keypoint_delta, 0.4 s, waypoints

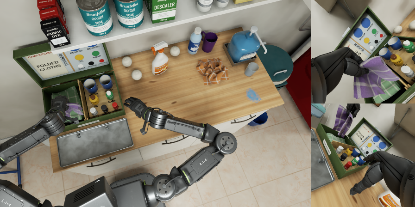R -106 1003 360, -27 93 23, -71 -36 60, 81, tips 13 -11 103, 18 89 104, 4 89 105, -11 90 102, -23 88 86. L -407 936 363, -12 96 25, 12 26 -96, 0, tips 13 -31 105, 18 -43 106, 4 -43 106, -11 -38 103, -23 -40 92. Base. Camera 2077, 1 93 37, 100 -1 0

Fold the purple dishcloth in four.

R500500500i500500500m500500500r500500500l500500500 L506497496501501496501502496t503473487i498516493m500509495r500501500l500500500 B500500500
